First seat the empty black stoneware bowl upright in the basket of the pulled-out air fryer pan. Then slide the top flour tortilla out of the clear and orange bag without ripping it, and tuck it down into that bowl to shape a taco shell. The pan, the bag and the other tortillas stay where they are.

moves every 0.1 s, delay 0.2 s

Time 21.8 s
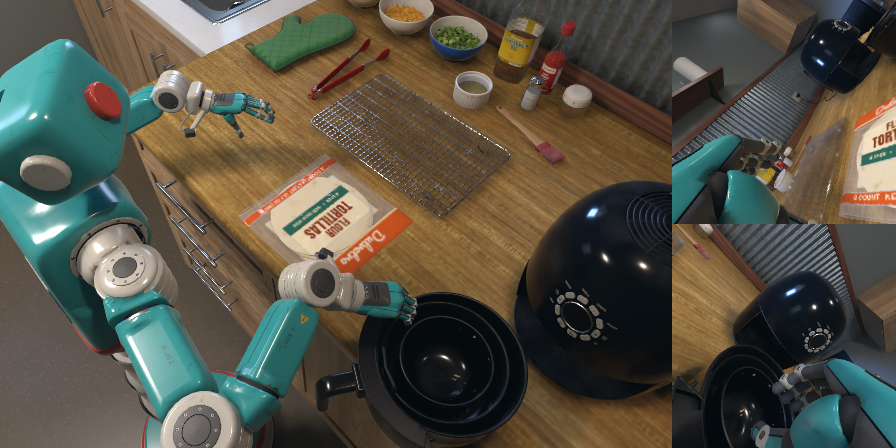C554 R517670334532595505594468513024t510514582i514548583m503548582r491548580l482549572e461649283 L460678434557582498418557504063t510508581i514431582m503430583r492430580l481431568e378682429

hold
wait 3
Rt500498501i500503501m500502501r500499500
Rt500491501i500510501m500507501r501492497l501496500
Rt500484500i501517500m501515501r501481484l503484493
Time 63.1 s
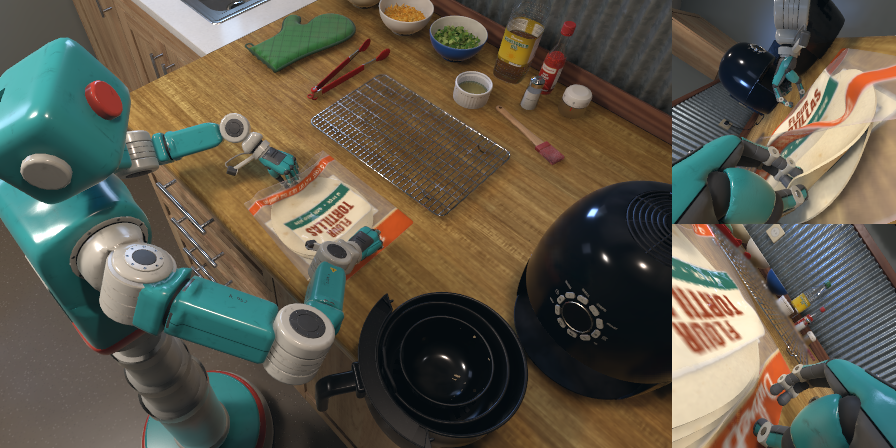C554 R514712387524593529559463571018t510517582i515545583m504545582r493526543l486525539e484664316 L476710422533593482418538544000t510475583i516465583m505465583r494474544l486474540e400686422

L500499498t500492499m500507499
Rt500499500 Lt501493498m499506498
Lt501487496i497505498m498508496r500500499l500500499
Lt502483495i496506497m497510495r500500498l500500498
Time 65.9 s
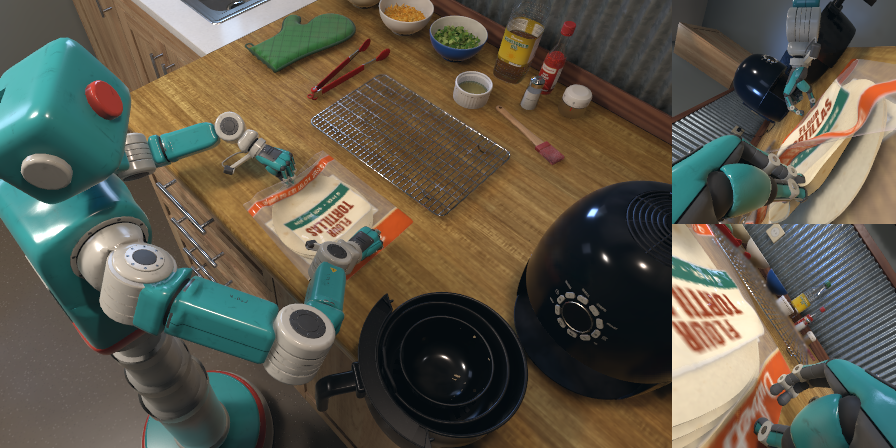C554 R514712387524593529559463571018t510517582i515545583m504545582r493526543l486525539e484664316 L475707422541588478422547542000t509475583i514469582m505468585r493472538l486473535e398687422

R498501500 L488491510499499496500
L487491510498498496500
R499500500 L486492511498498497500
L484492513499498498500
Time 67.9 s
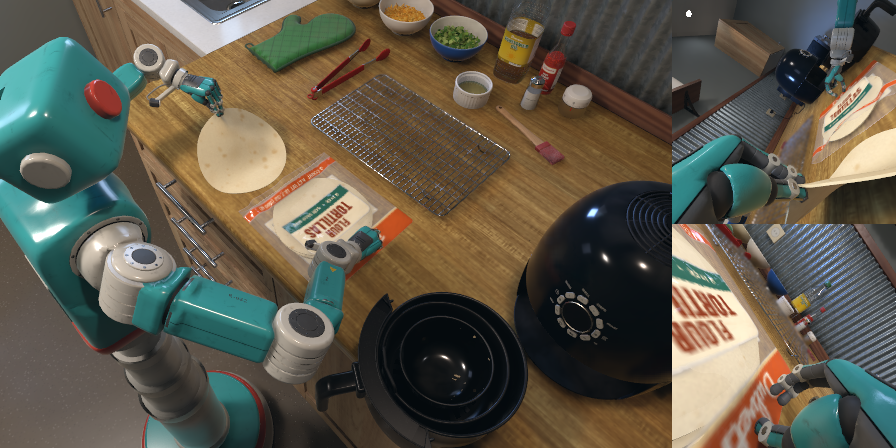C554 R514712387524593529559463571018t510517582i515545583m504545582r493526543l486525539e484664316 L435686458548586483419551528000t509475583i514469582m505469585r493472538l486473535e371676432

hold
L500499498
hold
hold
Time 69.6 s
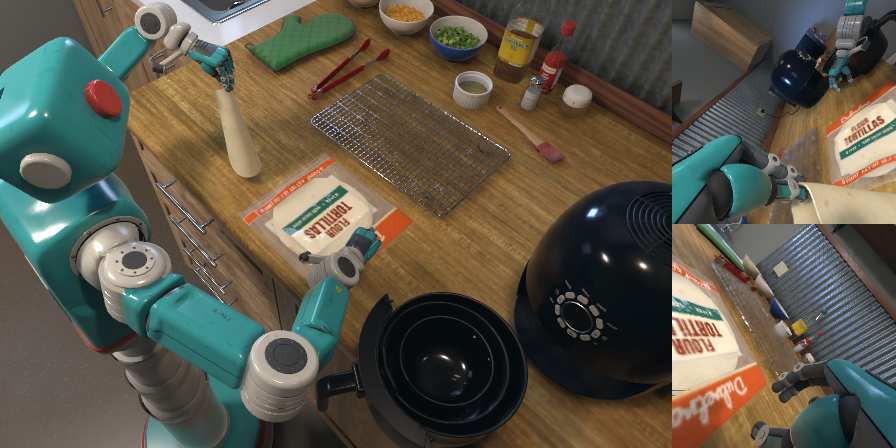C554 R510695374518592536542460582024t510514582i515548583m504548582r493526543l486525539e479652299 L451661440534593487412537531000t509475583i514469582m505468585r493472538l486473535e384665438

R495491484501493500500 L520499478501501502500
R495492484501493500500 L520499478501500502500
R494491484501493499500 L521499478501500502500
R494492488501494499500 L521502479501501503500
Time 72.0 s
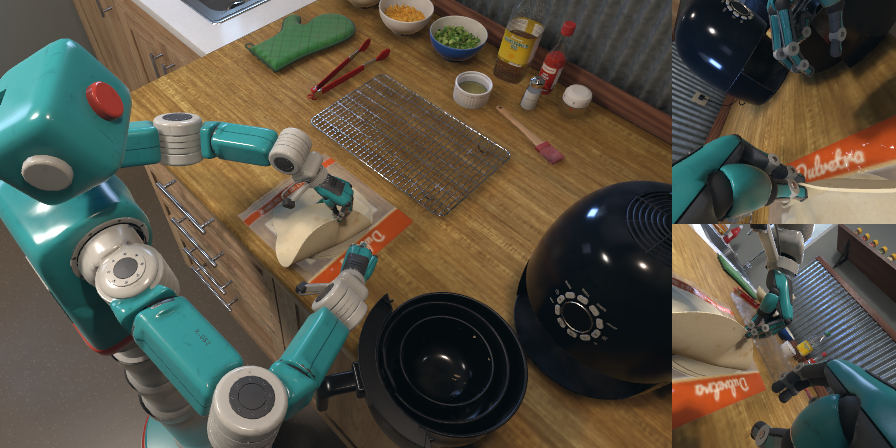C554 R507690363513591540528458586024t510514582i515548583m504548582r493526543l486525539e471651290 L502696390506600498404507526000t509474583i514469582m505468585r493472538l486473535e430663409

L507519490500498503500e513494467
L504513493500498502500
L500505497
hold
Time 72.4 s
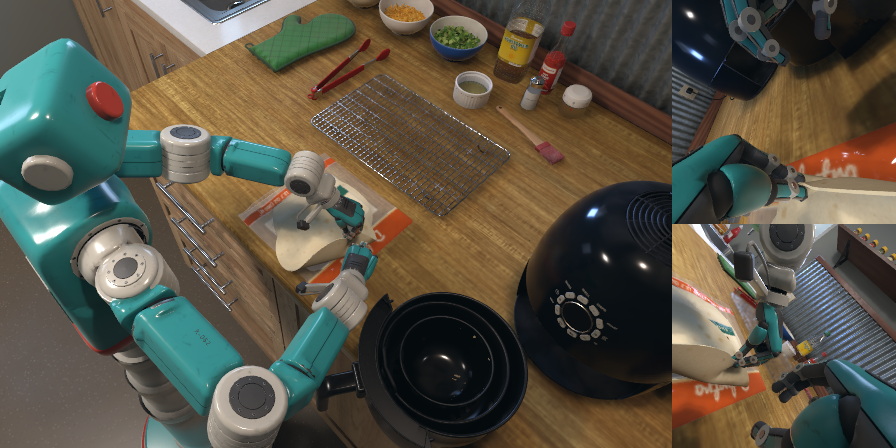C554 R507690363513591540528458586024t510514582i515548583m504548582r493526543l486525539e471651290 L506703386503600499403503524000t509474583i514469582m505468585r493472538l486473535e435662398

hold
L495499500
hold
hold
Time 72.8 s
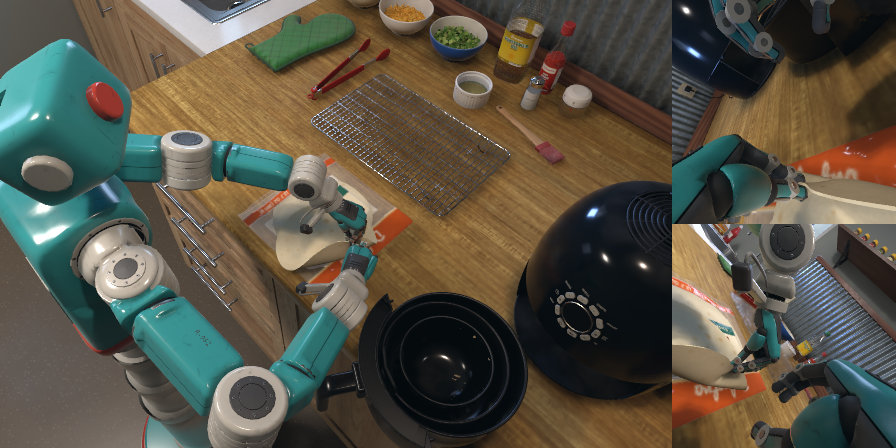C554 R507690363513591540528458586024t510514582i515548583m504548582r493526543l486525539e471651291 L506704386503600499403503523000t509474583i514469582m505468585r493472538l486473535e435662397

R496498501
hold
hold
R495500501t500498500i500501500m500502500
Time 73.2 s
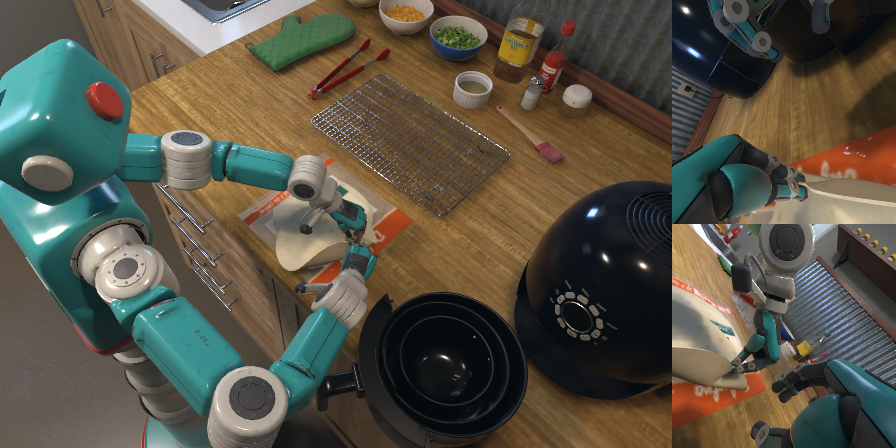C554 R507690363513591540528458586024t510514582i515548583m504548582r493526543l486525539e471651290 L506704386503600499403503523000t509474583i514469582m505468585r493472538l486473535e435662397

R485505501501498499500t500497500i500503500m500503500
R473511500502497499500
R467513500503496499500
R467514500503496499500
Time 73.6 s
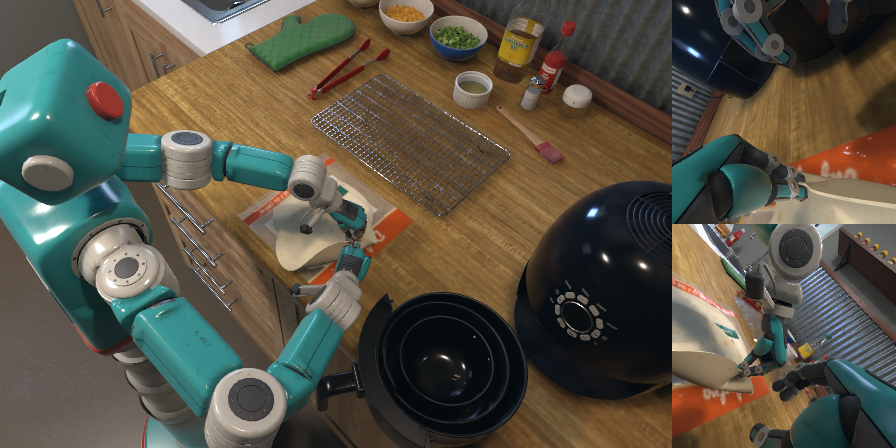C554 R502693364513590542526456586029t510512582i515550583m504550582r493526543l486525539e470651289 L506704386503600499403503523000t509474583i514469582m505468585r493472538l486473535e435662397

R468514501502496500500e501497501
R469513502502497500500e504496504 Le500500499
R476511506502497499500e508499507
R484510510502497499500
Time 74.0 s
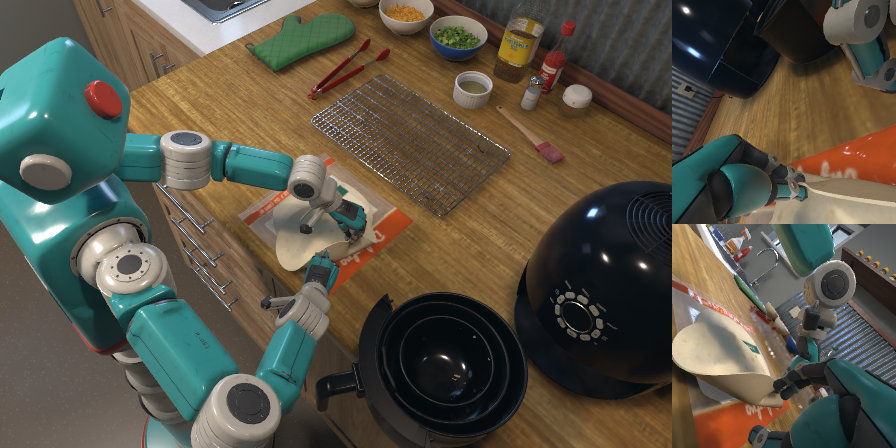C554 R488700364511588546520452586030t510511582i515551583m504551582r493526543l486525539e469650288 L506704386503600499403503523000t509474583i514469582m505468585r493472538l486473535e435661397

R491507514501497500500
R495507516501497500500
R497506516501497500500
R497507515
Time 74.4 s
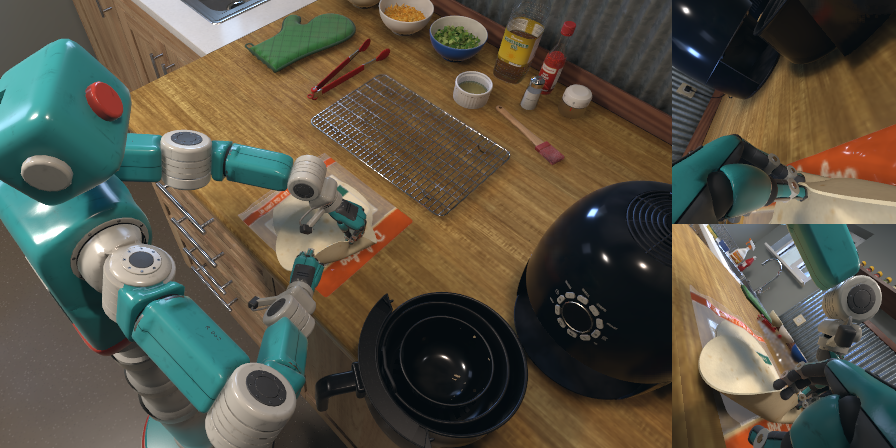C554 R485703369510587549516450585030t510511582i515551583m504551582r493526543l486525539e474653293 L506704386503600499403503523000t509474583i514469582m505468585r493472538l486473535e435661397

R497507512500499500500
R498507508
R499507505
R498507504
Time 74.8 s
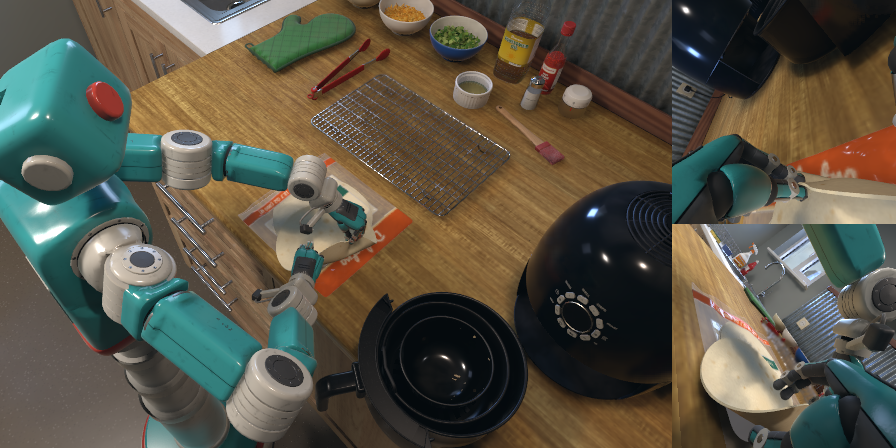C554 R485706374508587549515450585030t510511582i515551583m504551582r493526543l486525539e478656298 L506704386503600499403503523000t509474583i514469582m505468585r493472538l486473535e435661397

R498505503
hold
hold
hold
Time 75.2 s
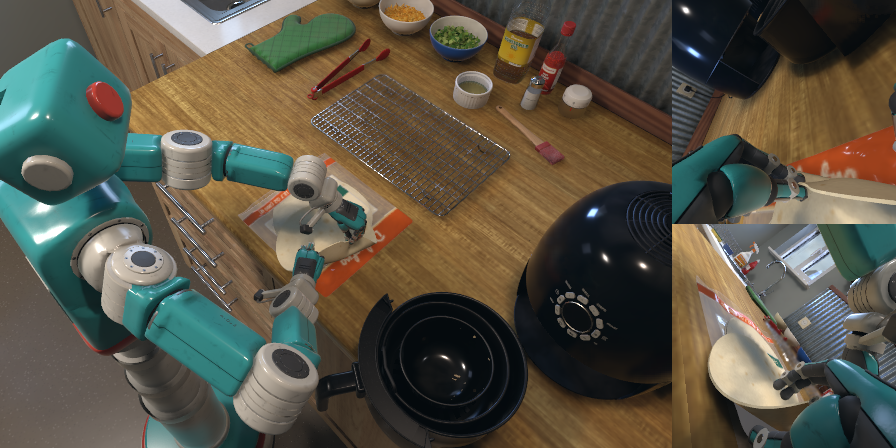C554 R485709375508587549515450585030t510511582i515551583m504551582r493526543l486525539e479657300 L506704386503600499403503523000t509474583i514469582m505468585r493472538l486473535e435661397

hold
hold
R499499500
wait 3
Rt500505500i500495500m500495500
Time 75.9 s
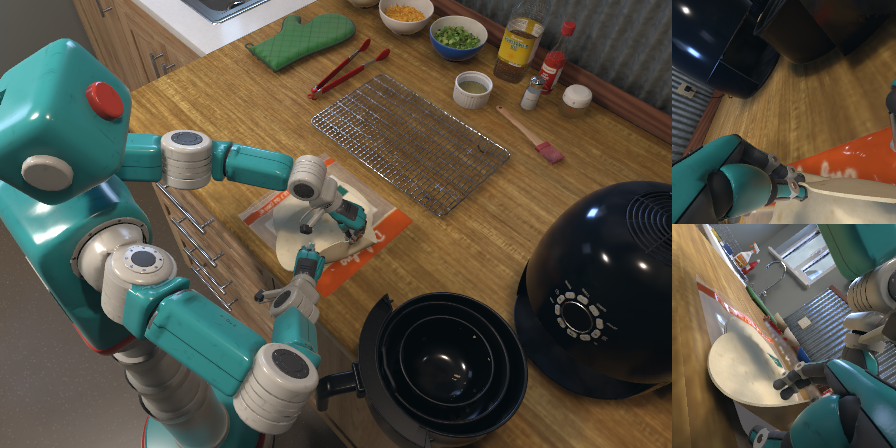C554 R486709375508587549515450585030t510511582i515551583m504551582r493526543l486525539e479657300 L506704386503600499403503523000t509474583i514469582m505468585r493472538l486473535e435661397

hold
Rt500505500i500495500m500495500
Rt500504500i500495500m500495500
Rt500504500i500495500m500495500
Rt500504500i500495500m500495500
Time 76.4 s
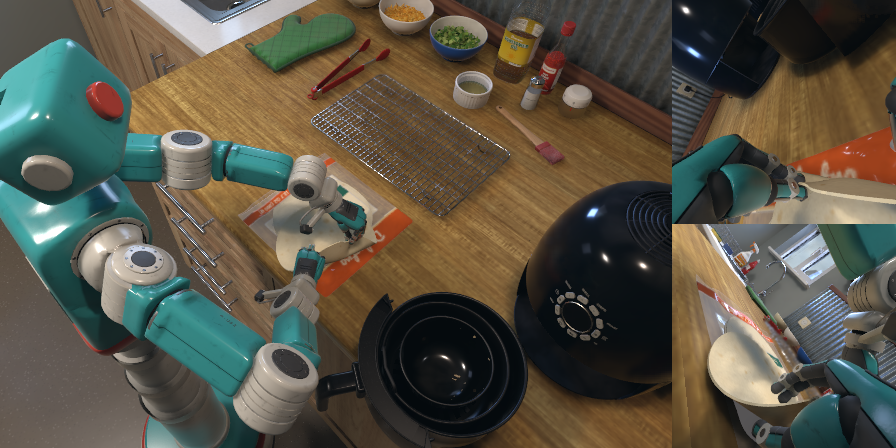C554 R486709375508587549515450585019t510516582i515545583m504545583r493526543l486525539e479657300 L506704386503600499403503523000t509474583i514469582m505468585r493472538l486473535e435661397

Rt500504500i500495500m500495500
Rt500504500i500495500m500495500
Rt500504500i500495500m500495500
Rt500504500i500495500m500495500
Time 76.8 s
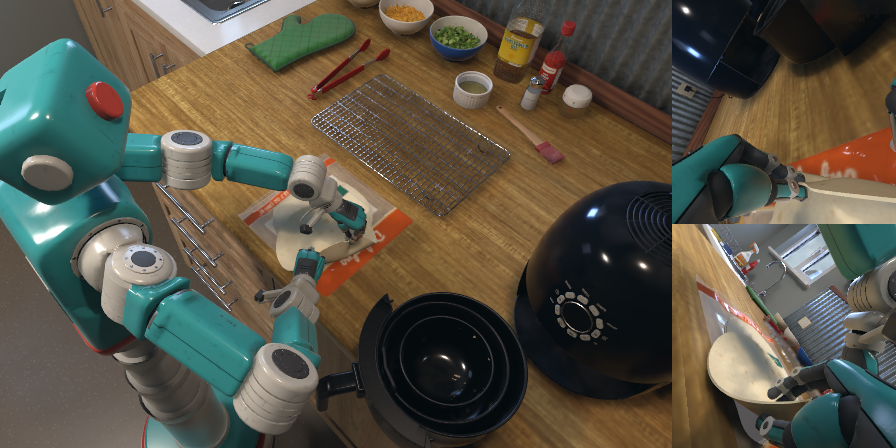C554 R486709375508587549515450585008t510521582i515539583m504539583r493526543l486525539e479657300 L506704386503600499403503523000t509474583i514469582m505468585r493472538l486473535e435661397

Rt500505500i500494499m500495500
Rt500505500i500494499m500495500
Rt500506500i500495499m500494500
Rt500508499i499495498
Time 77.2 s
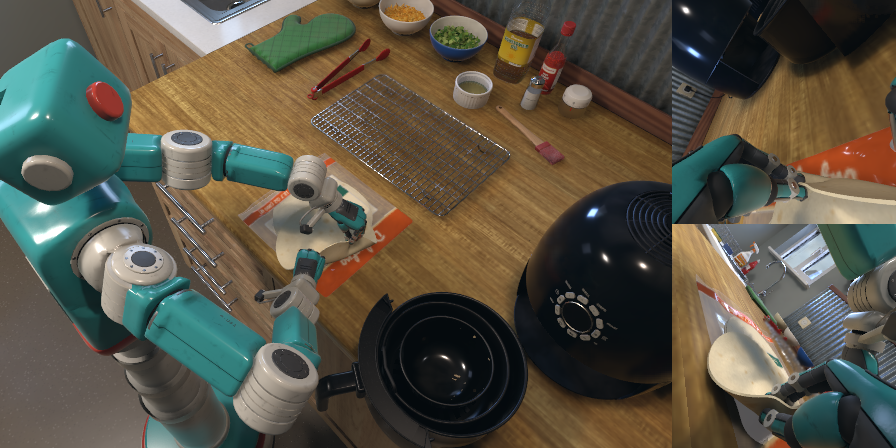C554 R486709375508587549515450585000t510524583i516534583m504534583r493526543l486525539e479657300 L506704386503600499403503523000t509474583i514469582m505468585r493472538l486473535e435661397

Rt500509498m500495498
Rt500511497i498495498m499493496
Rt501516495i497493497m498491495r500500499l501501499
Rt501516495r500500498l501500498
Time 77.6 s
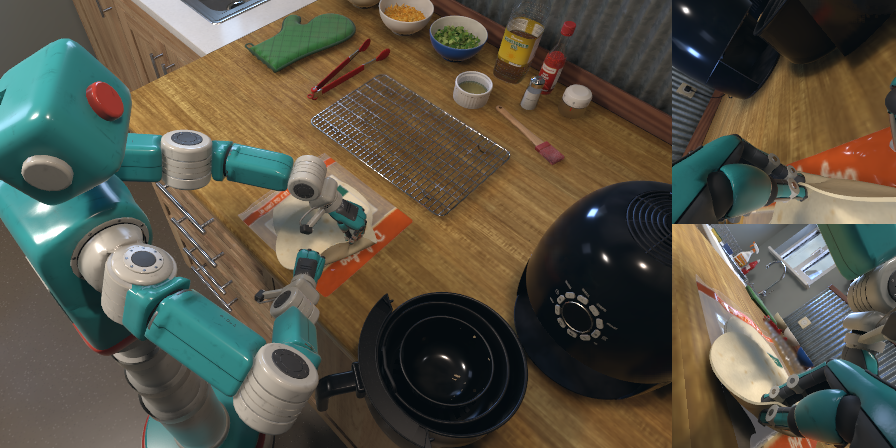C554 R486709375508587549515450585000t510525584i517531582m506532585r493526543l486526539e479657300 L506704386503600499403503523000t509474583i514469582m505468585r493472538l486473535e435661397

Rl501500498
Rr500500498
Rr500500498l500500498
hold
Rr500500498
Rl500501499 Lt502485496i500506498m498507496
Rr500501499 Lt501493498i501500500m499500497r500501502l500500501
Lt501503499i501491501m499491499l500500502
Rl500501499 Lt500508499i500487501m500489498r500501505l500501502
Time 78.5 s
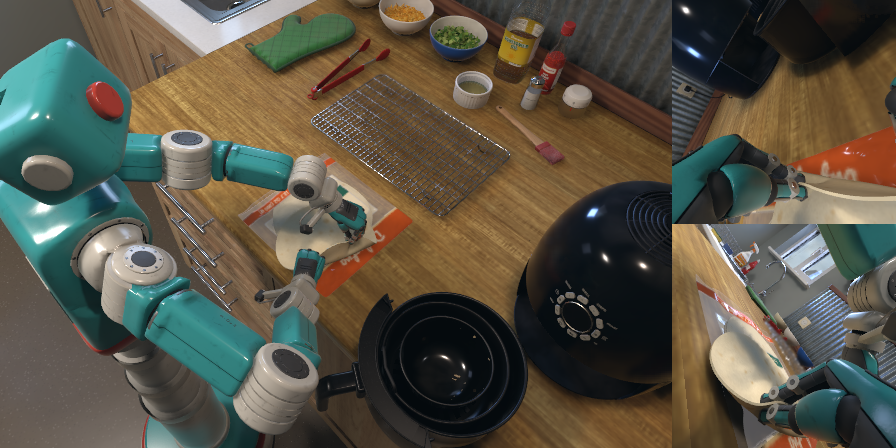C554 R486709375508587549515450585000t510525584i518531582m506532585r494526539l486526535e479657300 L506704386503600499403503523000t510474583i516470582m506467585r493472538l486473535e435661397

Rr500501499 Lt501509498i500486500m499491498l500500501
Rt501516495 Lt500506499i500490499m499495499l500500501
Li500497499m499499500
Ll500500501
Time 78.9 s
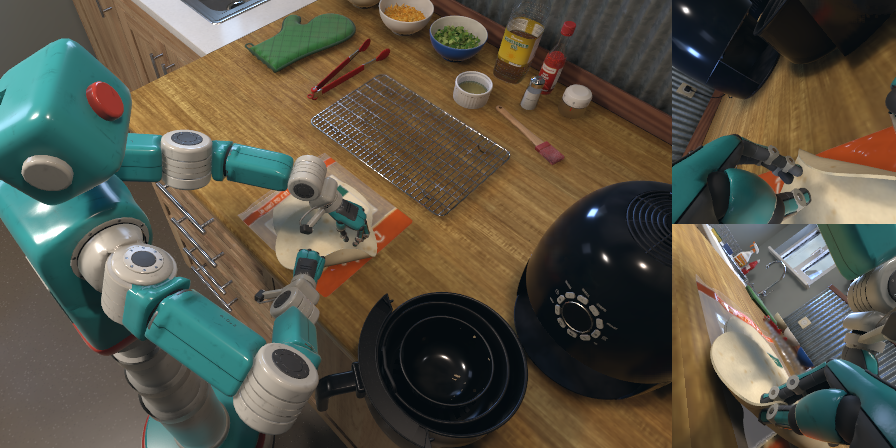C554 R486709375508587549515450585000t510525584i518531582m506532585r494527538l486527534e479657300 L506704386503600499403503523015t510481582i516457583m505456582r493473543l485474537e435661397

hold
hold
Ll501500501
hold
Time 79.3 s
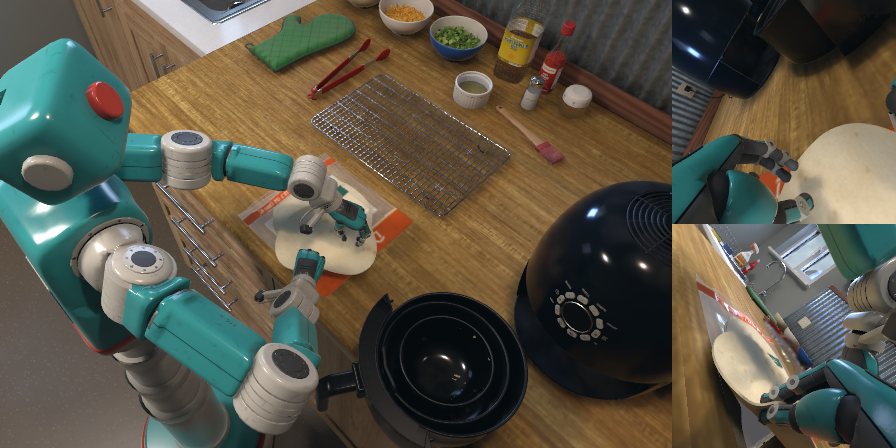C554 R486709375508587549515450585000t510525584i518531582m506532585r494528538l486528534e478657300 L506704386503600499403503523017t510483582i516456582m504456583r493473543l485474538e435661397

L496493501
L496481504
L493473508500500499500
L488473512500500498500
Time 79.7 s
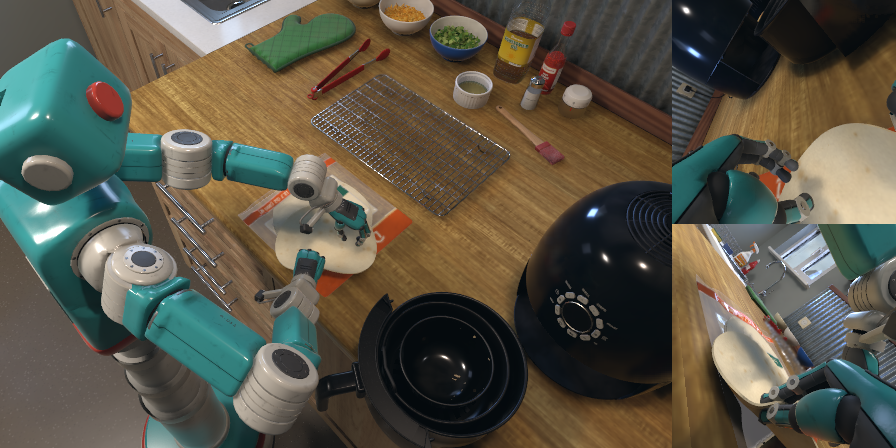C554 R486709375508587549515450585000t510525584i518531582m506532585r494528538l486528534e479657300 L506702386503600499403503523017t510483582i516456582m504456583r493473543l486474539e435660399

R498498502499498499500 L481478519500499496500
R500496503496495499500 L471486526499497493500e472501548
R501494504493492500500 L462491530499497490500
R502493505490489500500 L458493531499497489500
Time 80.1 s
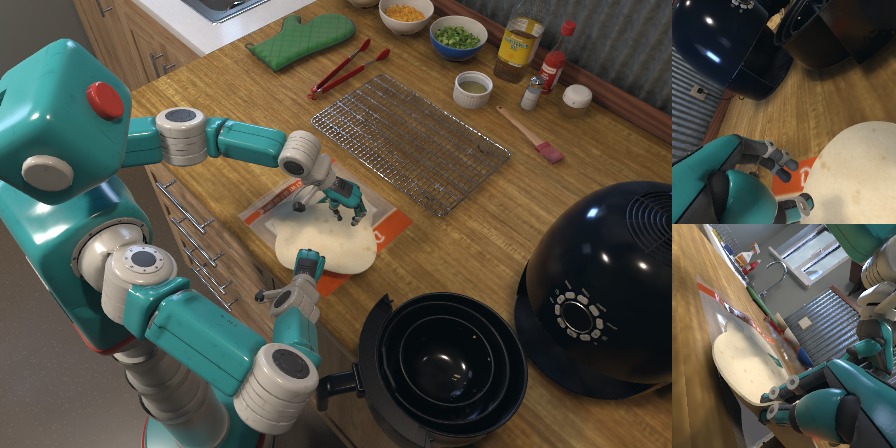C554 R486709375508587548513451586000t510525584i518531582m506532585r494528538l486528534e479657300 L502692393507600499403507522017t510483582i516456582m504456583r493473543l486474539e428659416

R502491506489488500500 L458494532499497490500
R503490506490490500500 L459494532499497490500
R504489505492495500500e508487512 L462494530499497490500
R503489503496502500500e505487507 L468495525499498492500
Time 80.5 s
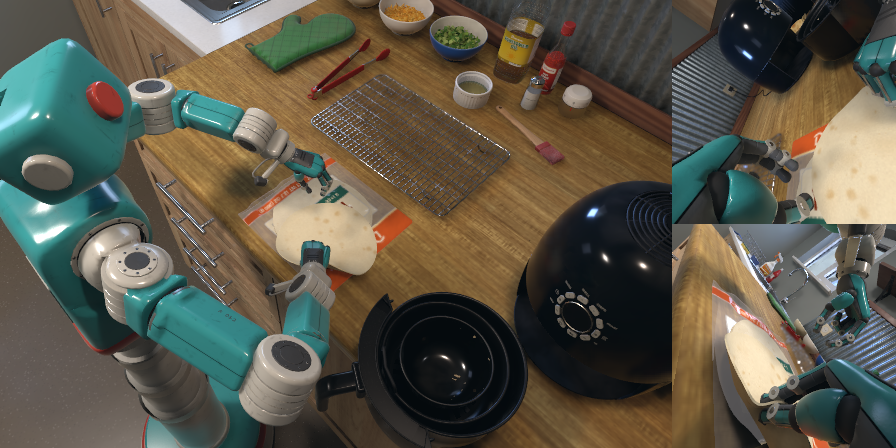C554 R488706377500593536499464593000t510525584i518531582m506532585r494528538l486528534e481654303 L486689408523597498404523517017t510483582i516456582m504456583r493473543l486474539e408662433

R502488502499507499500e502491501 L474496520499498494500
R501488502501509499500e500496499 L476497518499498494500
R502485503502512500500e497501496 L472496523499498492500
R504482504503516500500 L465495529499497491500
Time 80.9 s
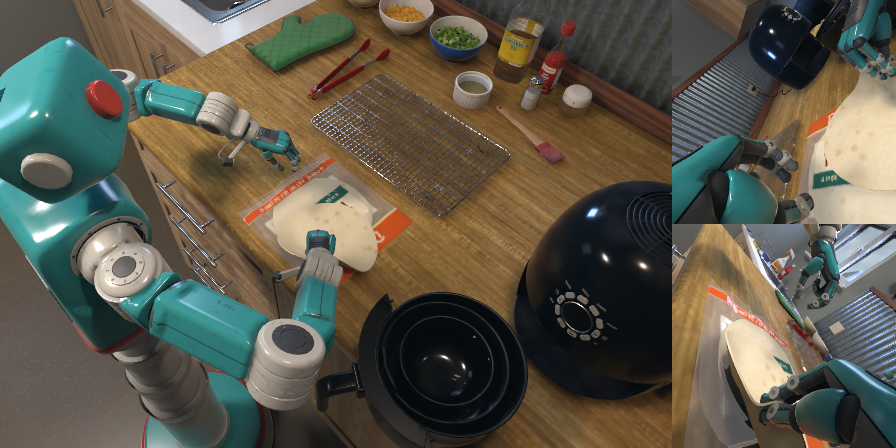C554 R490702378502595531502469595000t510525584i518531582m506532585r494528538l486528534e482650303 L473687419534594497407534513017t510483582i516456582m504456583r493473543l486474539e392663438

R506479504503518499500 L460494532499497490500
R506478504503518498500 L459495533499497490500
R506480504503517498500 L462495532499497490500
R506482503503516499500 L465495530499497491500
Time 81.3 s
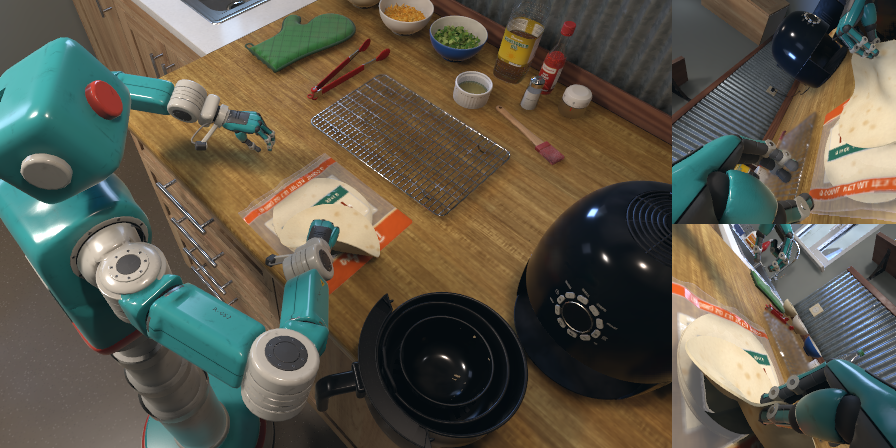C554 R493693380512594533526465590000t510525584i518531582m506532585r494528538l486528534e480651301 L457685434548588497413548508017t510483582i516456582m504456583r493473543l486474539e372659439

R506482503503516500500 L472495524499497492500
R506480503503517499500 L485497512
R506479503503517499500 L495499502
R506479503503517499500
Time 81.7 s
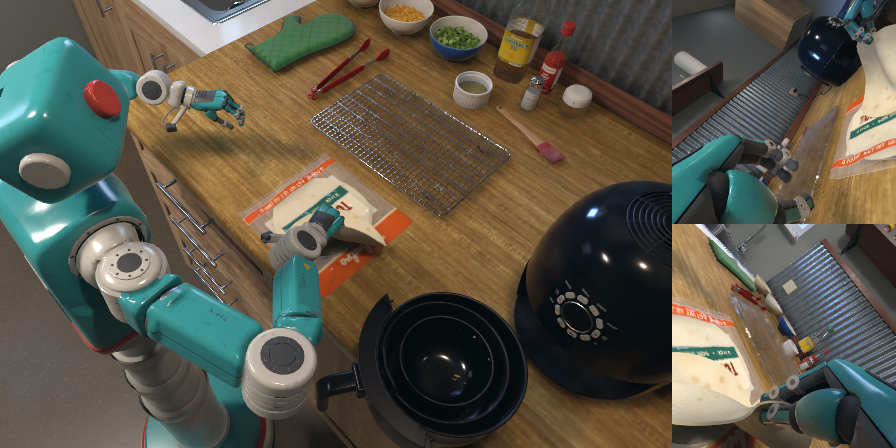C554 R496685382521592533547461579000t510525584i517531582m505532585r494528538l486528534e481651302 L446683444557582497418558504017t510483582i516456582m504456583r493473543l486474539e361657436

R505483502503515499500
R502490501502508499500
hold
hold
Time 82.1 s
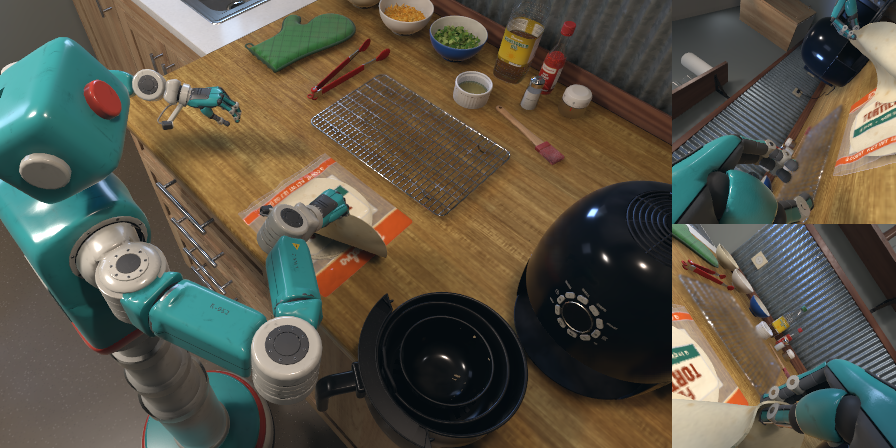C554 R499678383529590532560457567000t510525584i517531582m505532585r494528538l486528534e483650306 L446683444557582497418557504017t510483582i516456582m504456583r493473543l486474539e361657436

hold
hold
hold
R500501498 L500500499
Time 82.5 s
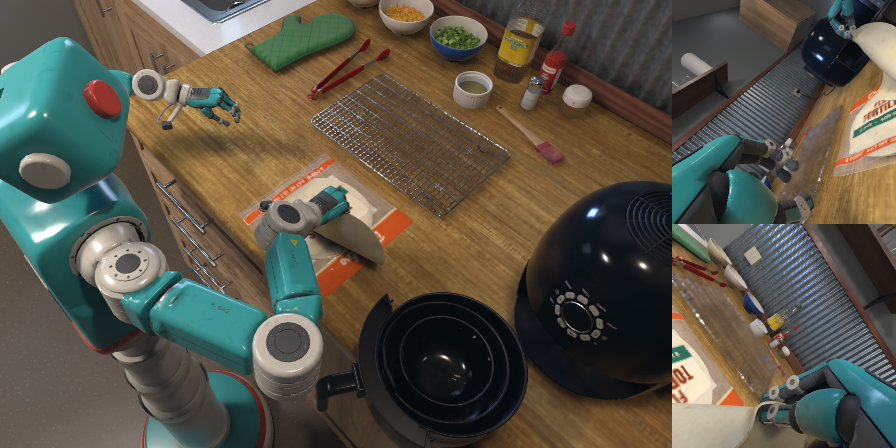C554 R499678383529590532561457567000t510525584i517531582m505532585r494528538l486528534e483650306 L446683444557582497418557504017t510483582i516456582m504456583r493473543l486474539e361657436

R501501498
L500499499
R499500499
hold
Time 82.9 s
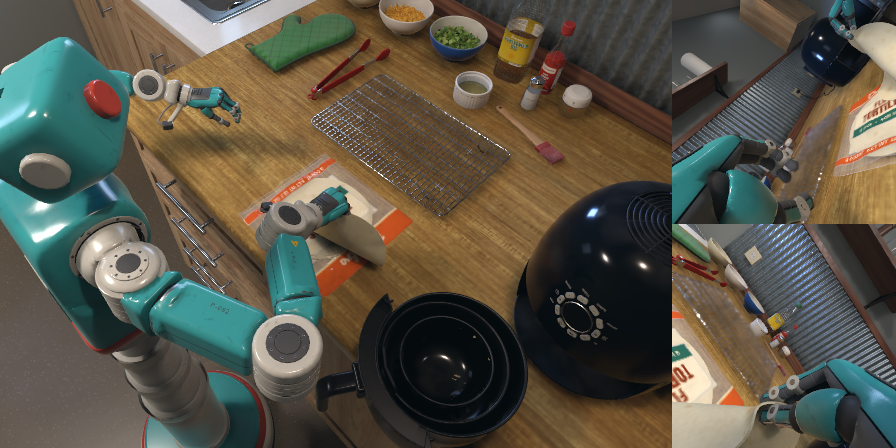C554 R499678383529590532561457567000t510525584i517531582m505532585r494528538l486528534e483650306 L447683444557582497418557504017t510483582i516456582m504456583r493473543l486474539e361657436

hold
R499499499 L499499499
R499494499e501498502 L499495499e501503499
R499486499e500495502 L499487499e501499498
R499479499e500491502 L499479499e501493497
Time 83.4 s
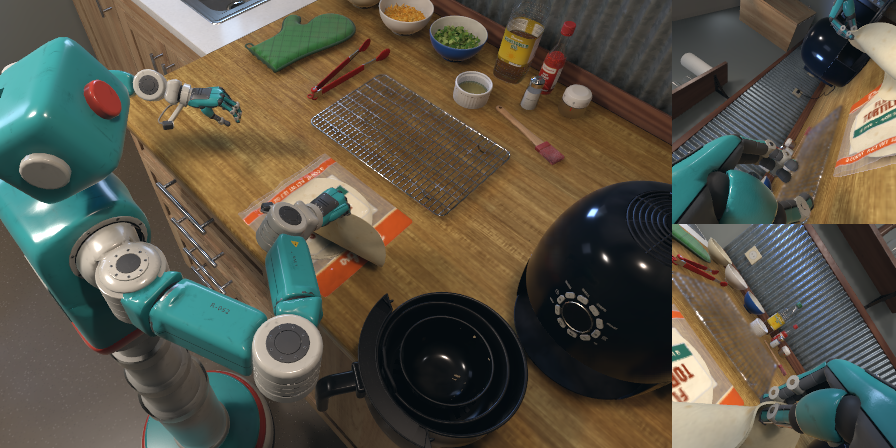C554 R499678383529590532561457567000t510525584i517531582m505532585r494528538l486528534e483650305 L447683444557582497418557504017t510483582i516456582m504456583r493473543l486474539e361658436

R499474499e500488502 L499474499e502489498
R499476499e500488502 L499476498e502489498
R499480499e500487502 L499480499e502489498
R500481499e500486502 L499481499e503489498
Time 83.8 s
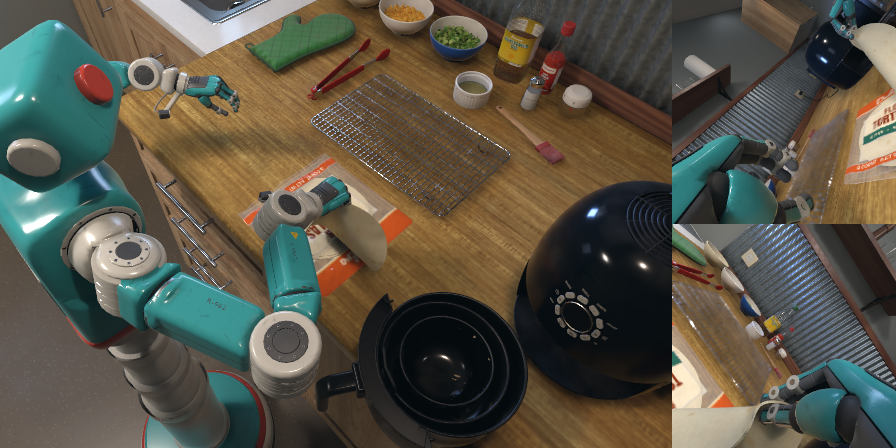C554 R499669383529590532561457567000t510525584i517531582m505532585r494528538l486528534e482645305 L447673444557582497418557504017t510483582i516456582m504456583r493473543l486474539e361653434

R500480499e500487502 L500480499e503489498
R499480499e500488503 L499480499e503489498
R499481499e500488503 L499481499e503489498
R499482499e499489503 L499482499e503491497
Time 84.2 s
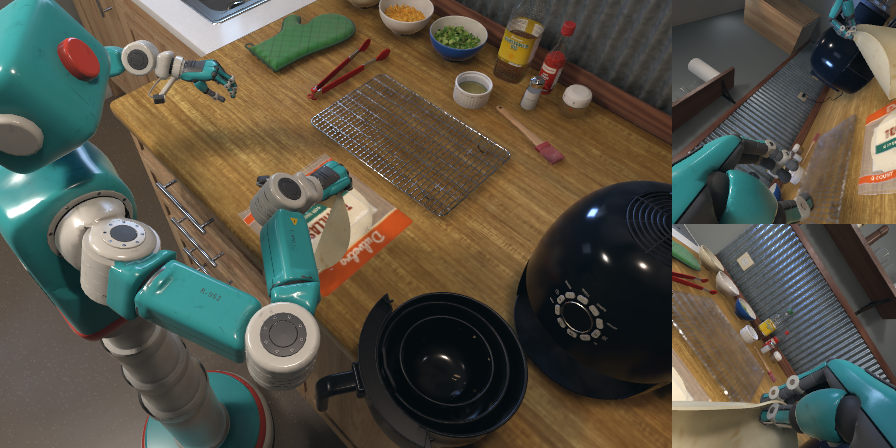C554 R499659383529590531561457567000t510525584i517531582m505532585r494528538l486528534e482639305 L447664444557582497418557504017t510483582i516456582m504456583r493473543l486474539e361648434

R499485499e498491503 L499485499e504493496
R499491499e498497503 L499491499e504498496
R499497499 Le503503497
L499500499
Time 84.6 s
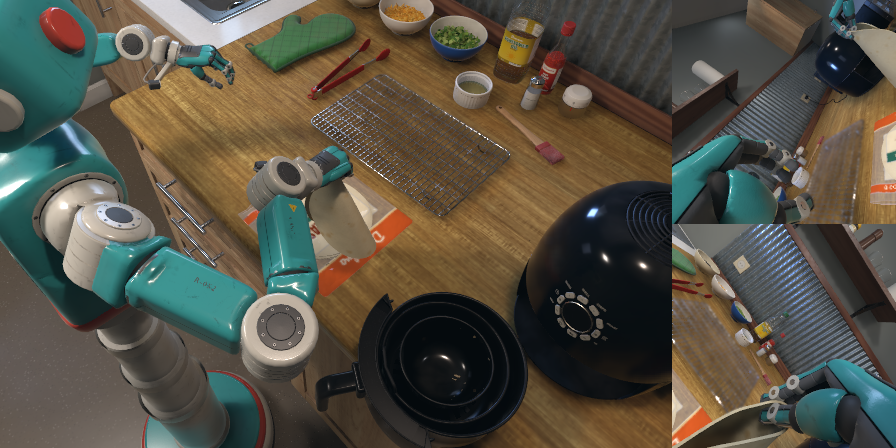C554 R499653383529590531561457567000t510525584i517531582m505532585r494528538l486528534e481635306 L447658444557582497418557504017t510483582i516456582m504456583r493473543l486474539e362644432

hold
hold
hold
hold
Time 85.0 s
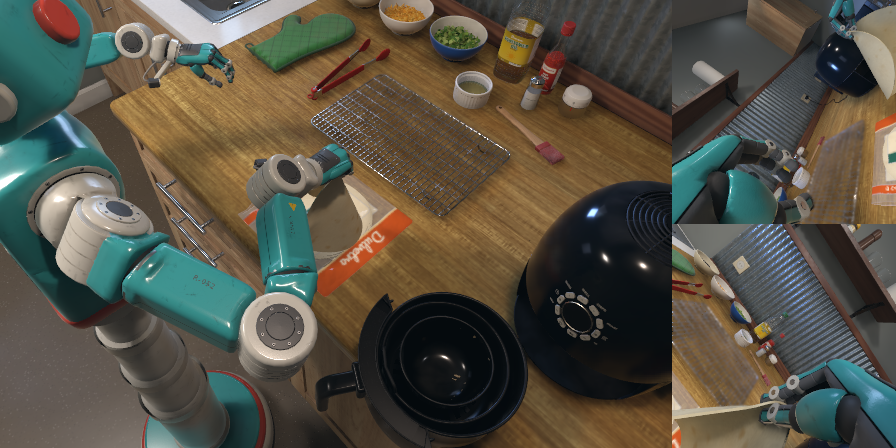C554 R499653383529590531561457567000t510525584i517531582m505532585r494528538l486528534e481635306 L447658444557582497418557504017t510483582i516456582m504456583r493473543l486474539e362645432

hold
hold
hold
L499499499
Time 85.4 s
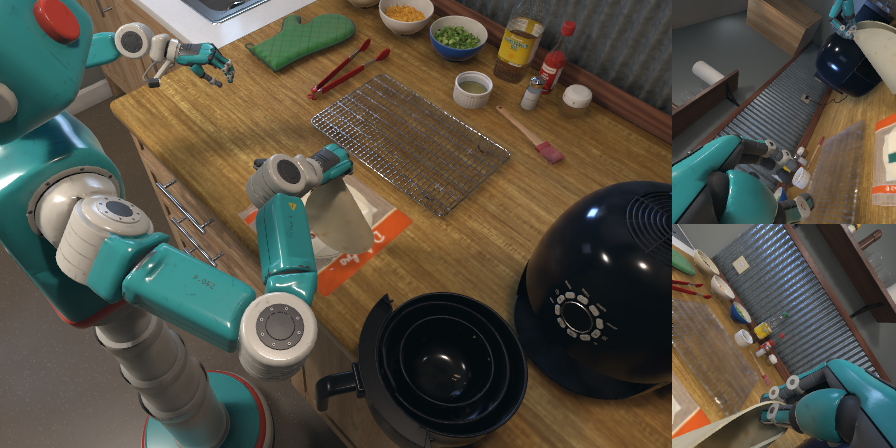C554 R499653383529590532561457567000t510525584i517531582m505532585r494528538l486528534e481635306 L447658444557582497418557504017t510483582i516456582m504456583r493473543l486474539e362645432

hold
hold
hold
hold
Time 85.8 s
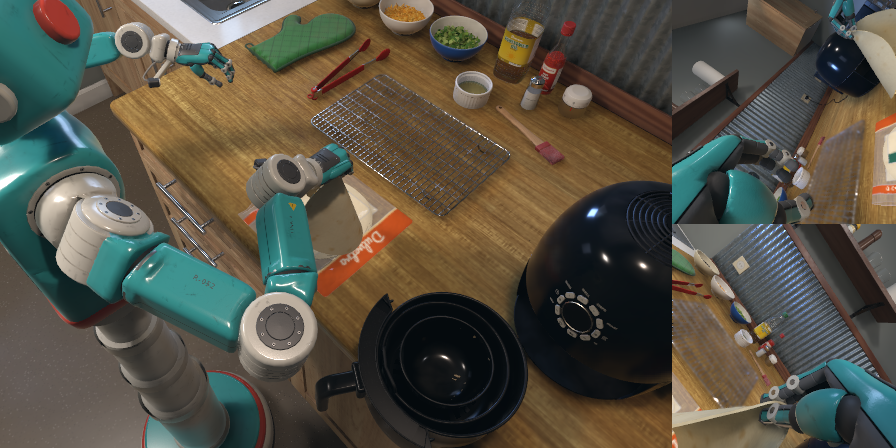C554 R499653383529590532561457567000t510525584i517531582m505532585r494528538l486528534e481635306 L447658444557582497418557504017t510483582i516456582m504456583r493473543l486474539e362645432

hold
hold
hold
hold
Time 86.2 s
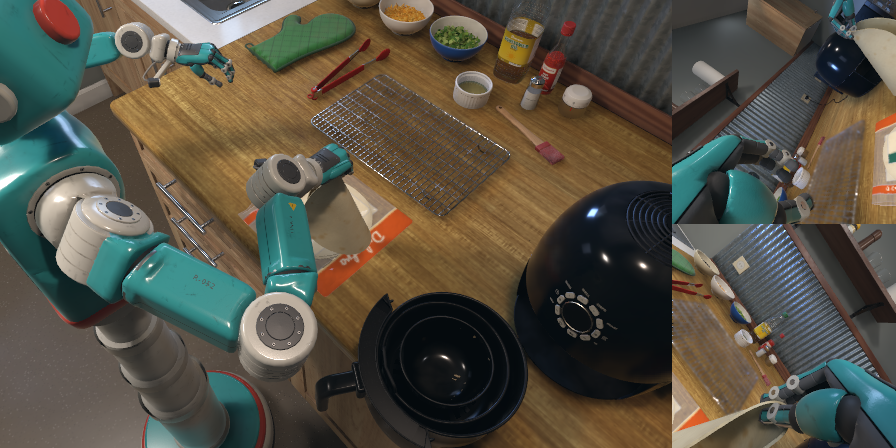C554 R499653383529590532561457567000t510525584i517531582m505532585r494528538l486528534e481635306 L447658444557582497418557504017t510483582i516456582m504456583r493473543l486474539e362645432

hold
hold
hold
hold
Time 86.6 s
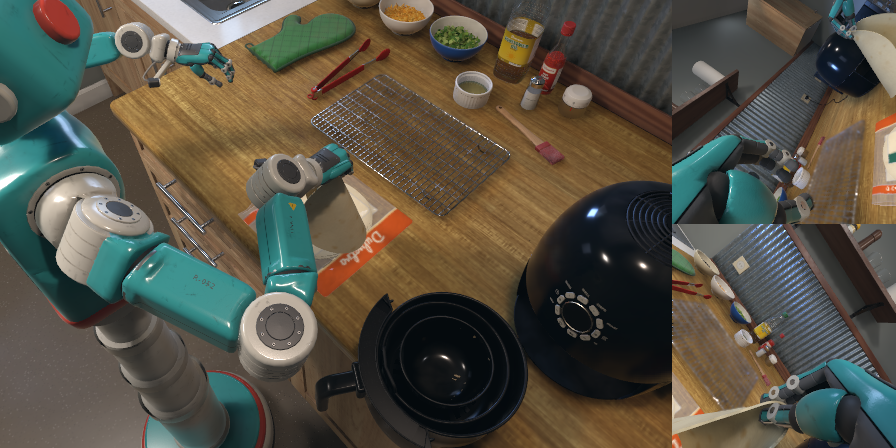C554 R499653383529590532561457567000t510525584i517531582m505532585r494528538l486528534e481635306 L447658444557582497418557504017t510483582i516456582m504456583r493473543l486474539e362645432

hold
hold
hold
hold
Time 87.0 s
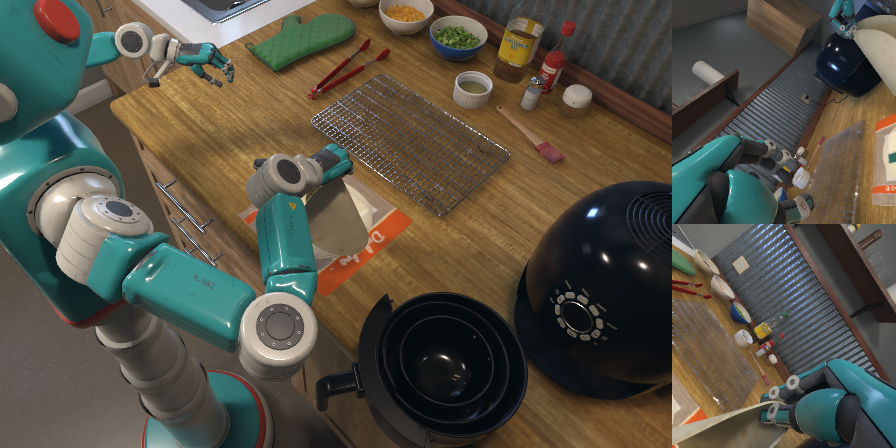C554 R499653383529590532561457567000t510525584i517531582m505532585r494528538l486528534e481635306 L447658444557582497418557504017t510483582i516456582m504456583r493473543l486474539e362645432

hold
hold
hold
hold
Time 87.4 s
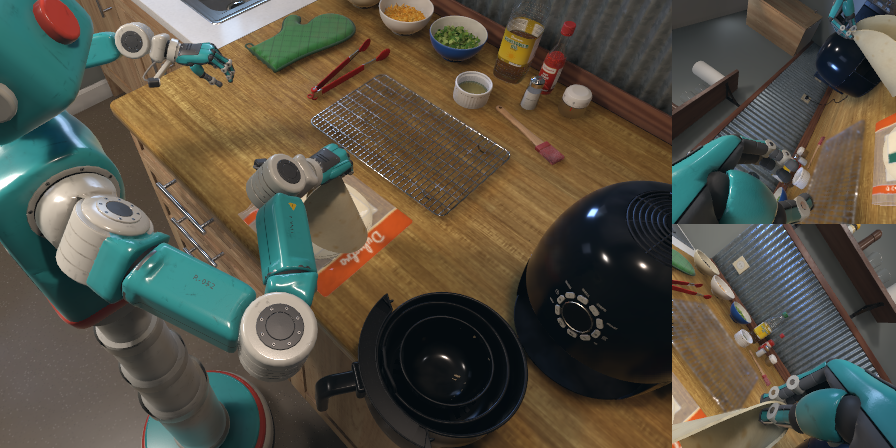C554 R499653383529590532561457567000t510525584i517531582m505532585r494528538l486528534e481635306 L447658444557582497418557504017t510483582i516456582m504456583r493473543l486474539e362645432

hold
hold
hold
hold
